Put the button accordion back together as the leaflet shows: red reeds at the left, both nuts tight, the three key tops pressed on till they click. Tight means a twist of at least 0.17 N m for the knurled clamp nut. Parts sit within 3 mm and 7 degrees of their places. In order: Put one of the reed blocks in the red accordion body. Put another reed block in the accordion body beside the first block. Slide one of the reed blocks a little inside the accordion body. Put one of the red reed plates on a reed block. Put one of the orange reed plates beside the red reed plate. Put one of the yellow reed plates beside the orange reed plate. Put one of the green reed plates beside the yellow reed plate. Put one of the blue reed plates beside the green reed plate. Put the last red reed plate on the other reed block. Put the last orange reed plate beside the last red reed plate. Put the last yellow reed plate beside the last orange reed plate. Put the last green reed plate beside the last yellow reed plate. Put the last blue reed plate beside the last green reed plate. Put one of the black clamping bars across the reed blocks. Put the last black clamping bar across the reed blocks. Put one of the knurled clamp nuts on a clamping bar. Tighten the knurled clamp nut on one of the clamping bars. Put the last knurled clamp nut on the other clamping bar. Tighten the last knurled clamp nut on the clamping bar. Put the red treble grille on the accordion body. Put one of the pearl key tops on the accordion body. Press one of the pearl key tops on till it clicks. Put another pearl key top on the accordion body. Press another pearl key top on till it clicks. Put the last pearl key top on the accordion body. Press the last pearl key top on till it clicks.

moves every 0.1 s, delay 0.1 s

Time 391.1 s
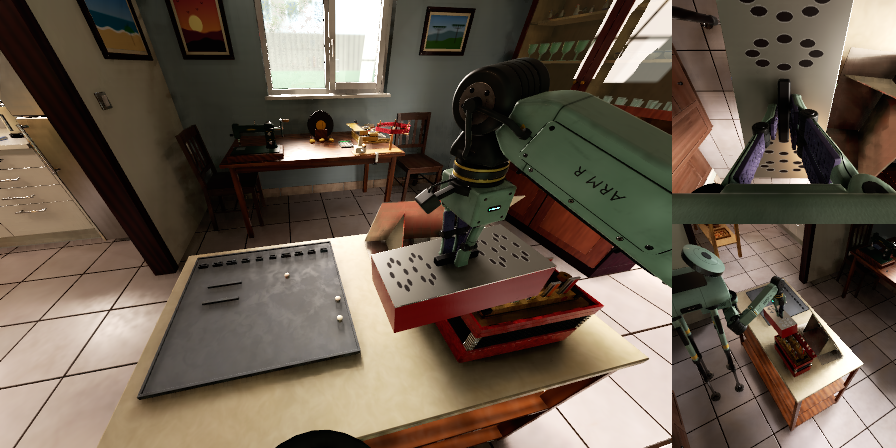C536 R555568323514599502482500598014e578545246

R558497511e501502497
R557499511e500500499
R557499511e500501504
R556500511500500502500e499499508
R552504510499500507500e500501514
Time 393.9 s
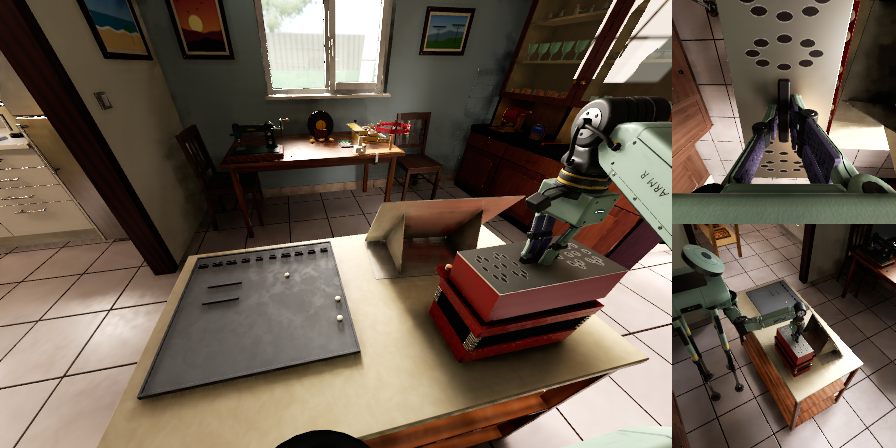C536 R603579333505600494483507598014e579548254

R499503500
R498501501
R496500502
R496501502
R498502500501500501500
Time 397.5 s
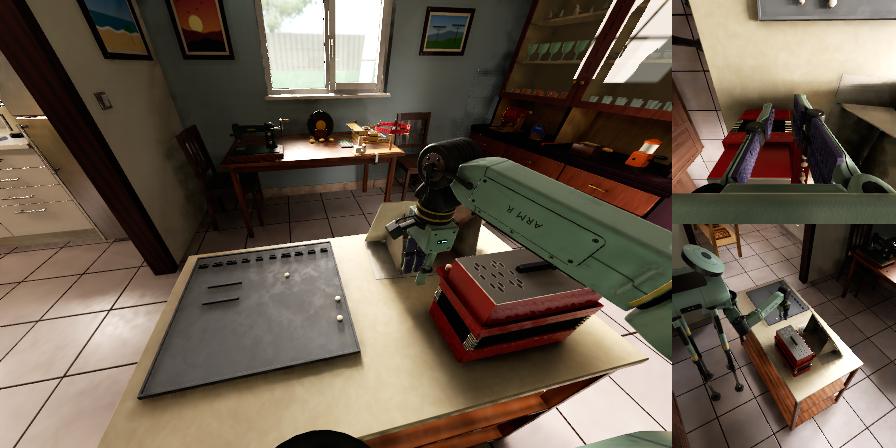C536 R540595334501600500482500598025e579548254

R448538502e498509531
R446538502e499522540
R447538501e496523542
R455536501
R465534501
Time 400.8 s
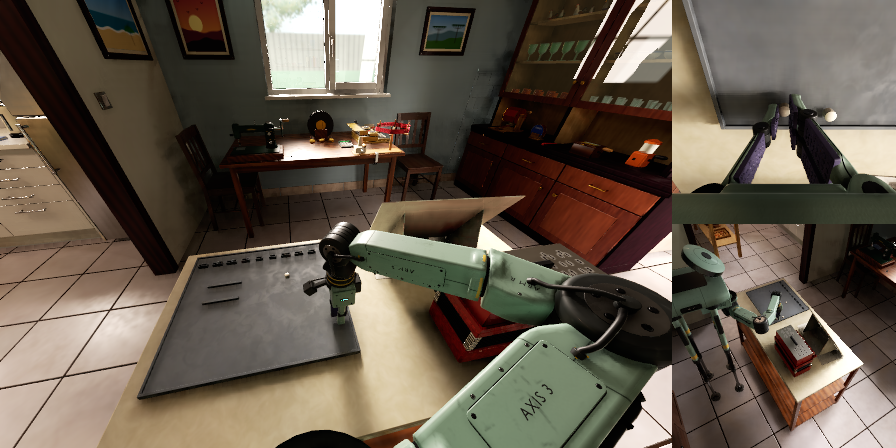C536 R501635335500600500481500598013e574562284

R518464508
R533463515
R546465520
R554468521
R557470521
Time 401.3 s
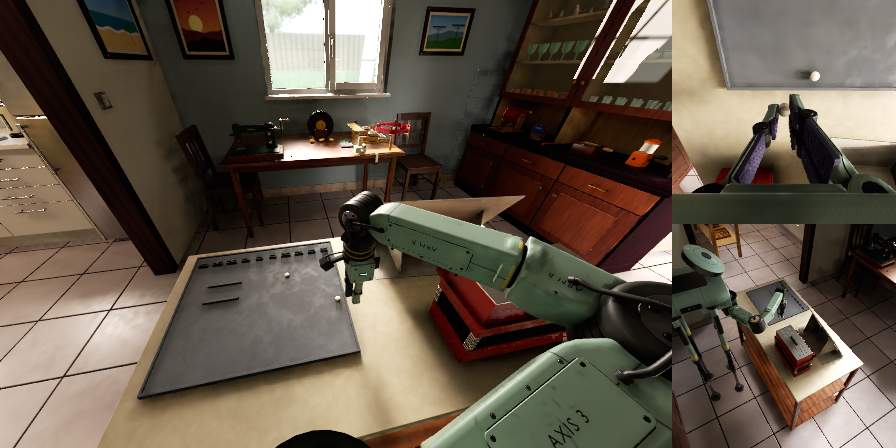C536 R513618341500600500481500598013e576556276

R556471520
R557471519
R557472517
R560472516
R560474514
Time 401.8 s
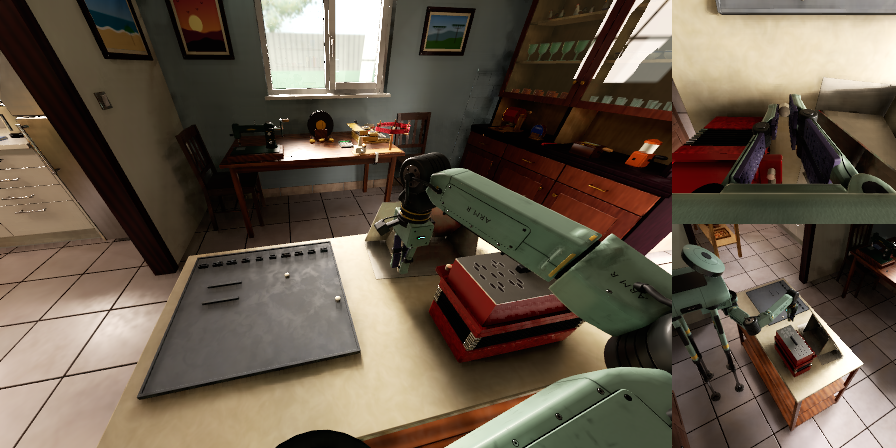C536 R544602351499600500481500598013e578554269

R561478513
R563482512500501499500
R563486511
R565486509
R566486507
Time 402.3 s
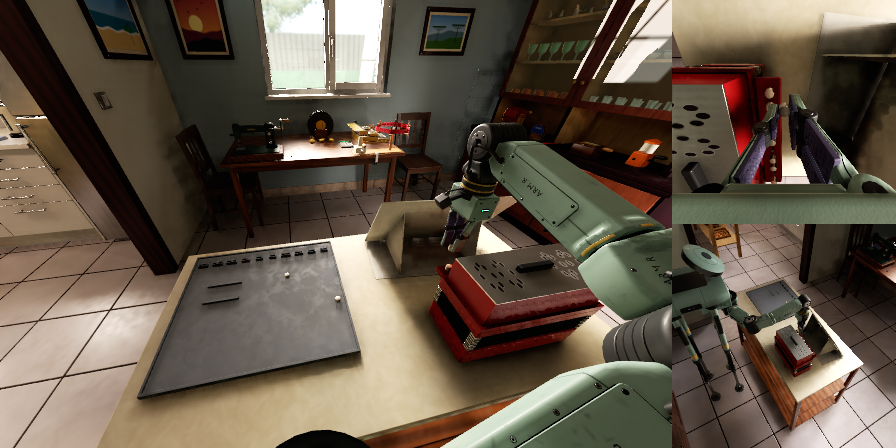C535 R576591357499600500482500598013e577553270

R566487505
R562490504
R559492503
R550505501
R538521500
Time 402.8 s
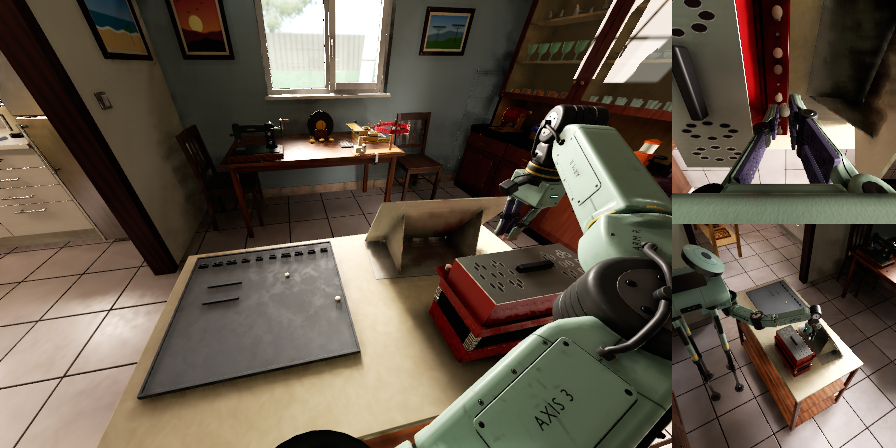C535 R609584360498600500482500598013e571552284

R525529501
R511528501
R503522501
R501517500
R500509500
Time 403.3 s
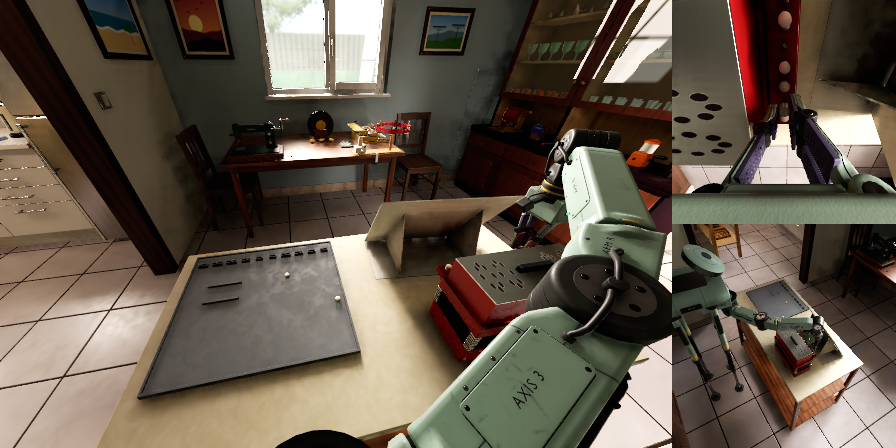C535 R621596359500600500482500598013e572558287

hold
hold
R500501500
hold
hold
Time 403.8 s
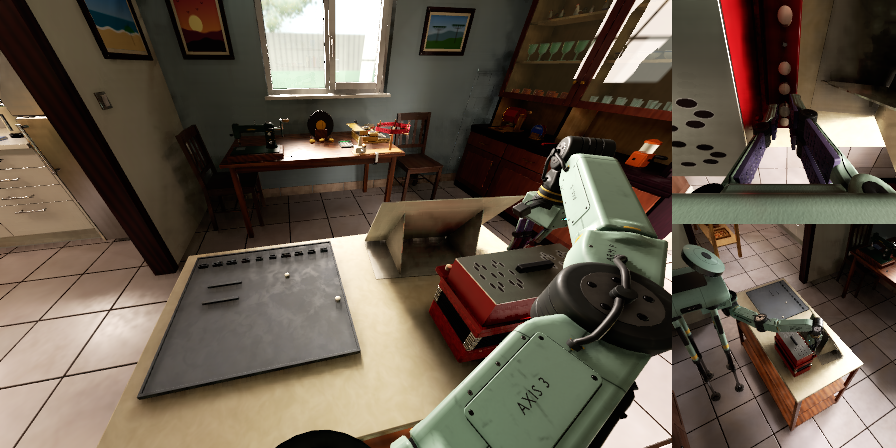C536 R621599359500600500482500598013e573559286

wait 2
R500503500
R500505500
R500506500
R500506500
R500505500
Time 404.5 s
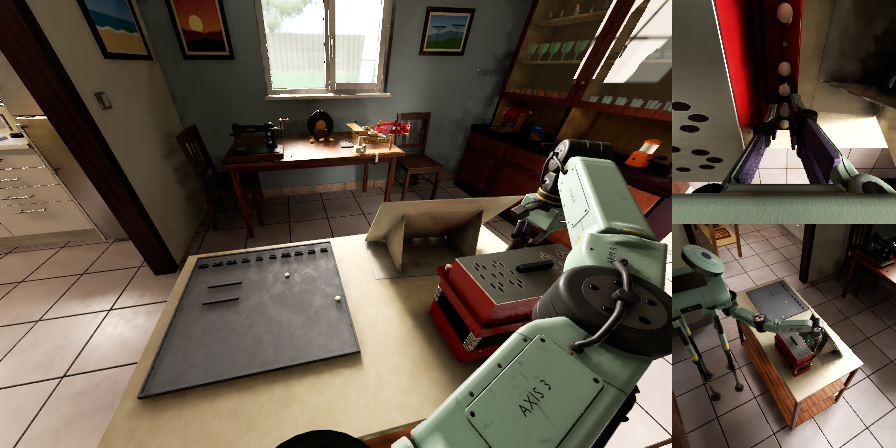C536 R621600359500600500482500598013e573560285

hold
hold
R500500500500500500514
R500500500500500500508
hold
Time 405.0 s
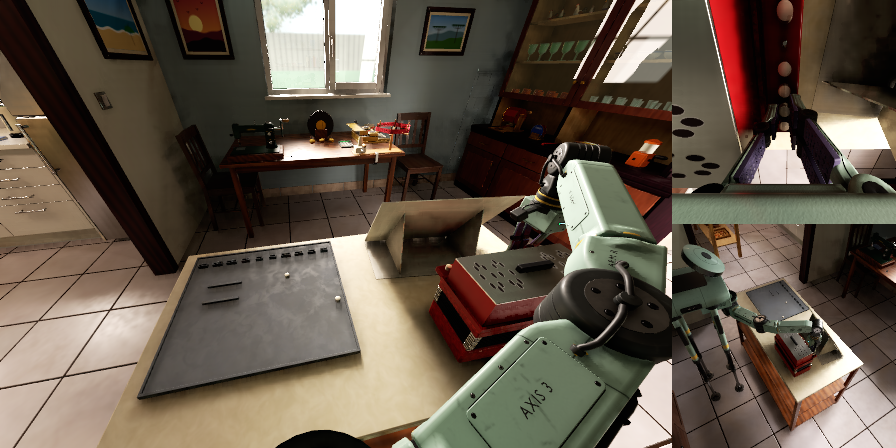C535 R621602359500600500482500598014e573561285

R500499500
hold
hold
hold
R500497500
R500494501
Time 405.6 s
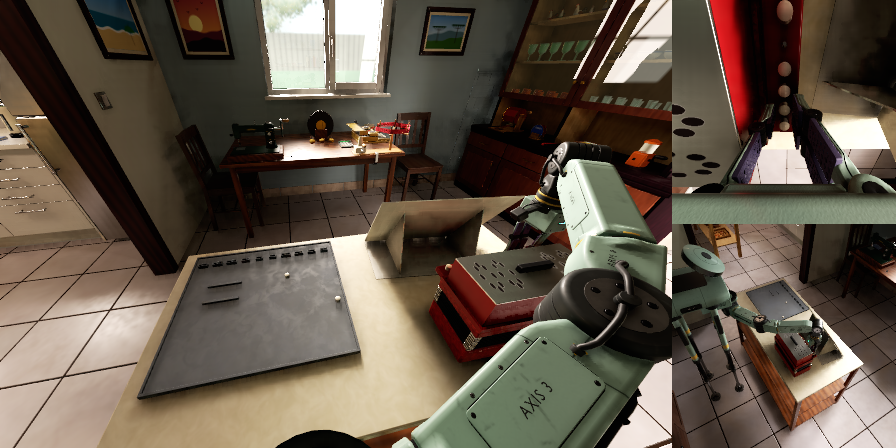C536 R621601359500600500482500598021e573561285

R499494504
R498497508
R498500510
R498502510
R499503506
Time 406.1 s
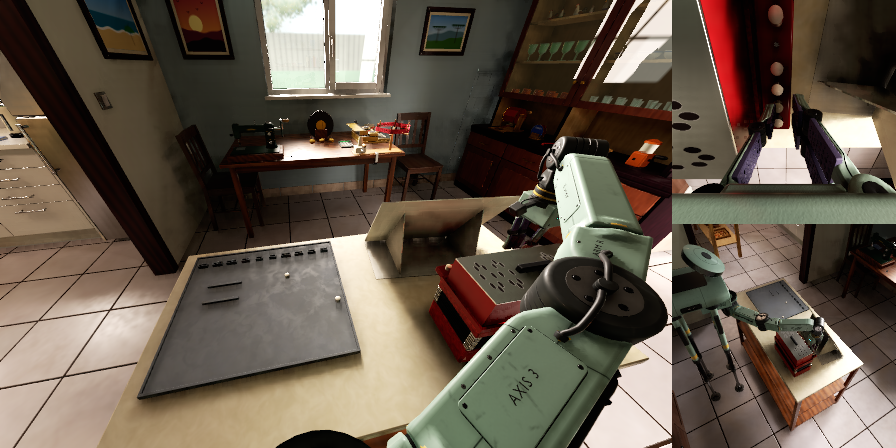C536 R620599362500600500482500598021e571560290

R500504503
R500504501
R500504500
R500503500
R500503500
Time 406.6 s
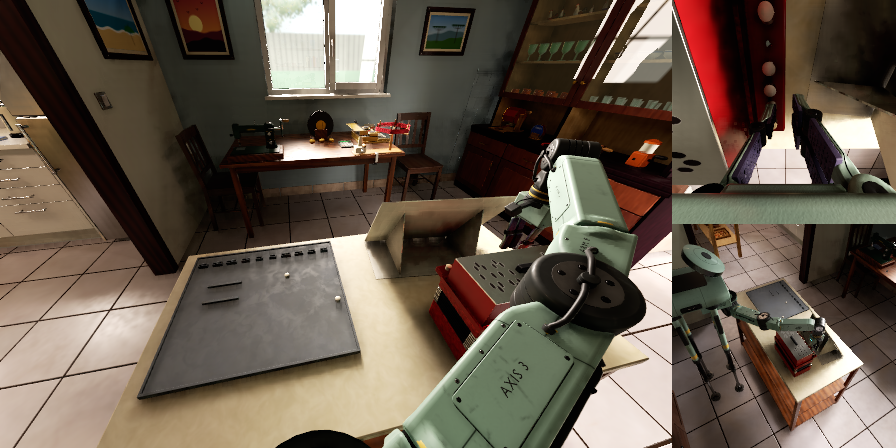C535 R620601364500600500482500598021e570561291

hold
hold
hold
R499490500
R496478500500500501504
R482475499
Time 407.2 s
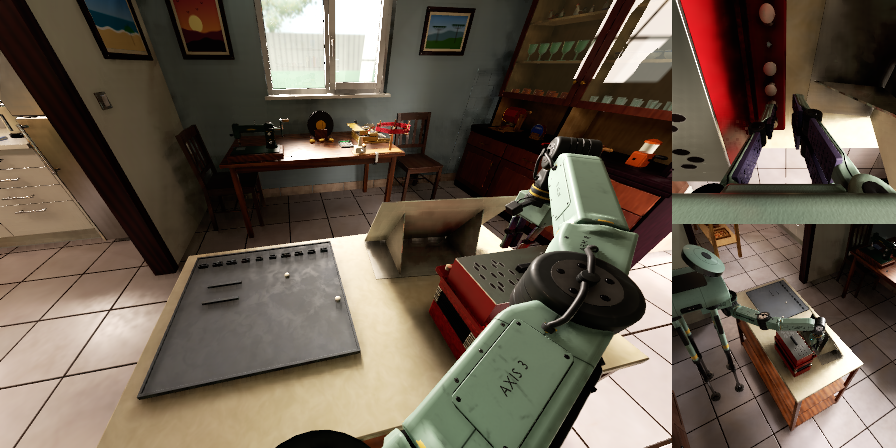C536 R619598364500600500482500598021e569560292

R467482496
R455493493
R445501493500500500500
R439506493
R437506493
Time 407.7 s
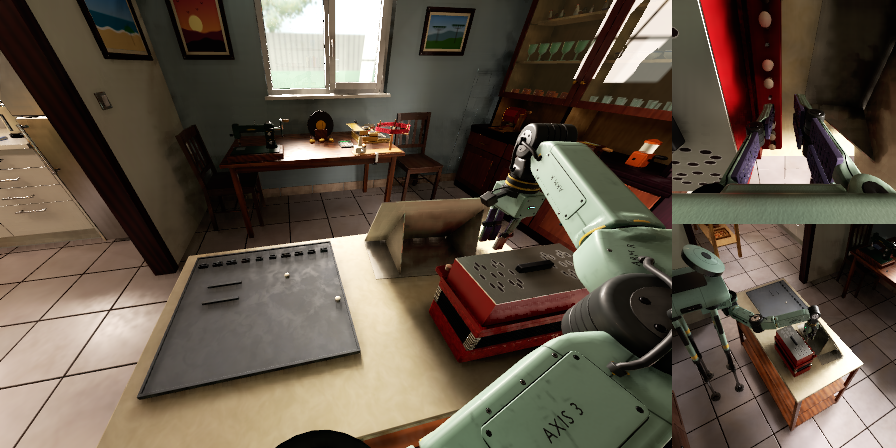C535 R598593362501600500482500598025e575555279

R435506492
R437507493
R437508493
R438509493
R439513493
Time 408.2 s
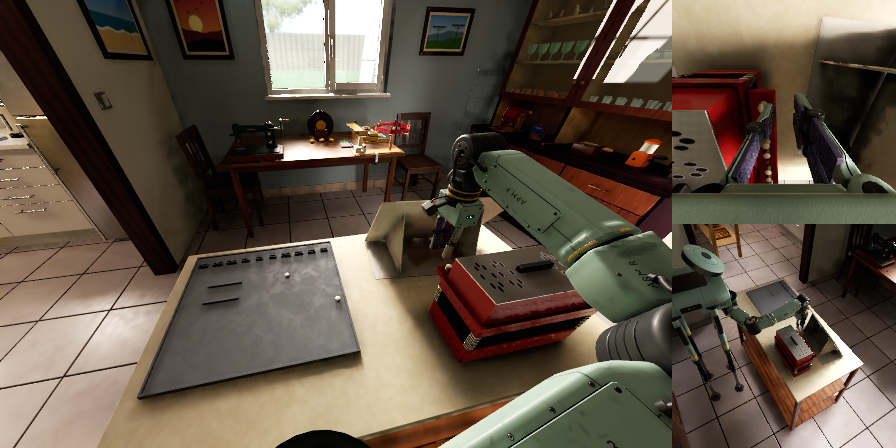C536 R565597358501600500482500598025e578555271

R440517493e498500506
R441522493500499501500e497501509
R441524493
R441526493
R441527494
